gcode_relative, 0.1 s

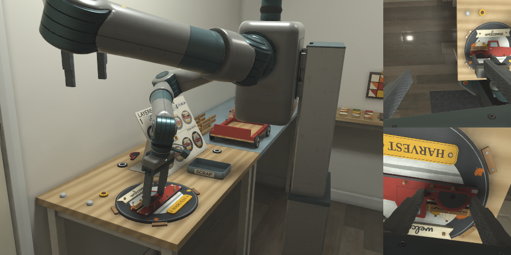R 378 156 56, 17 -2 -99, 11 99 0, 81. L 485 330 479, 0 0 -100, 0 -100 0, 128. Base. Camera -116 1121 636, 33 -90 -29, -93 -36 2

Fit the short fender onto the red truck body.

T1 G91 G1 X0.0 Y-0.1 Z-4.4 A0.0 B0.0 C0.0 S70.7
